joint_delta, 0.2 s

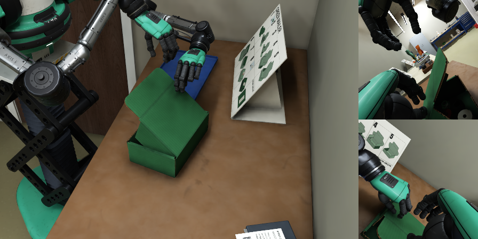R joints 71 9 -58 106 34 -108 60, 463 66 1076, 1 -1 -100, 99 14 1, 36, tips 15 22 124, 21 72 126, 4 73 125, -12 73 121, -27 74 109. L joints 42 39 -36 83 116 -65 -72, 518 91 954, 7 -57 -82, -11 81 -57, 9, tips 15 -35 125, 24 -59 125, 6 -59 126, -10 -40 66, -22 -39 59. Torso joints 289. Base. Camera 968 -813 1656, -35 69 -64, 89 45 0

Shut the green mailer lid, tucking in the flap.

R488536424611356511576500t500500500i500500500m500500500r500500500l500500500 L500500500500500500500501t500501500i500500500m500500499r500500500l500500501 B500500500
